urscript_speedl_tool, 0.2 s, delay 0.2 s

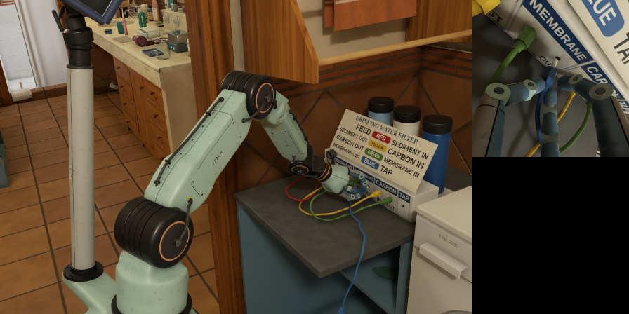R 330 724 1292, 74 62 26, 51 -26 -82, 12, tips 0 -16 145, 17 10 147, -5 3 147. Base. Camera 1487, -3 41 91, 100 7 0

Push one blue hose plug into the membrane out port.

speedl(in_tool([0.025, -0.007, -0.004, -0.09, -0.23, 0.06]), a=5)
rq_move(240)
set_thumb([0.000, 0.000, 0.000])
set_index([0.000, 0.000, 0.000])
set_middle([0.000, 0.000, 0.000])
set_base([0.000, 0.000, 0.00])
